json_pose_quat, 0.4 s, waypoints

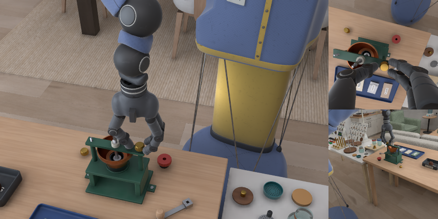R 729 -125 184, -1 0 -100, -34 94 0, 25, tips 0 -24 176, 15 23 178, -15 23 178. Camera 1332 227 925, -68 -31 -67, -41 91 0
{"arm": {"position": [0.729, -0.125, 0.184], "rotation": [0.004, 0.171, -0.985, -0.001], "gripper": 0.025, "thumb": [0.000, -0.024, 0.176], "index": [0.015, 0.023, 0.178], "middle": [-0.015, 0.023, 0.178]}}

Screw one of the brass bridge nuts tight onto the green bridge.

{"arm": {"position": [0.730, -0.123, 0.184], "rotation": [0.002, 0.540, -0.842, -0.002]}}
